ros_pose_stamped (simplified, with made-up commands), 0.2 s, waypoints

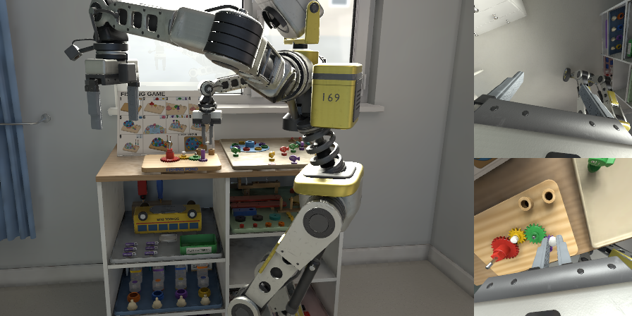R 469 -295 854, 0 0 -100, -93 -36 0, 15. L 309 466 1061, 0 0 -100, 0 -100 0, 110. Base. Camera -246 1175 1197, 36 -90 -24, -93 -37 1
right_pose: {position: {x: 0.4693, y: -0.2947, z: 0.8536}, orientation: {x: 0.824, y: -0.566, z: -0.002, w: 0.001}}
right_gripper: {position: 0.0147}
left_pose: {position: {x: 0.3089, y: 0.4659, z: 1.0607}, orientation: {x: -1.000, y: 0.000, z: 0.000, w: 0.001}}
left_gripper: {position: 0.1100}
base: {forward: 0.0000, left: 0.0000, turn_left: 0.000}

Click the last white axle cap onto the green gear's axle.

right_pose: {position: {x: 0.5036, y: -0.2811, z: 0.8406}, orientation: {x: 0.834, y: -0.552, z: -0.002, w: 0.001}}
right_gripper: {position: 0.0000}
left_pose: {position: {x: 0.3087, y: 0.4659, z: 1.0607}, orientation: {x: -1.000, y: 0.000, z: 0.000, w: 0.000}}
base: {forward: 0.0002, left: 0.0000, turn_left: 0.000}
